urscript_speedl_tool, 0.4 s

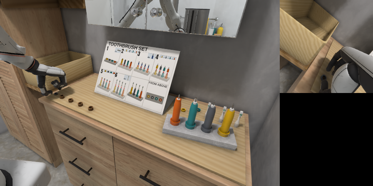R -457 429 760, 2 100 3, 48 -4 87, 18, tips 24 38 154, 24 94 157, 9 62 105, -14 57 94, -30 56 84. Camera 455, 1 49 87, 100 -2 0

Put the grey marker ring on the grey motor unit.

speedl(in_tool([-0.003, 0.003, 0.014, -0.02, 0.00, 0.02]), a=5)
rq_move(221)
set_thumb([0.000, 0.000, 0.000])
set_index([0.000, 0.000, 0.000])
set_middle([0.000, 0.000, 0.000])
set_ring([0.000, 0.000, 0.000])
set_little([0.000, 0.000, 0.000])
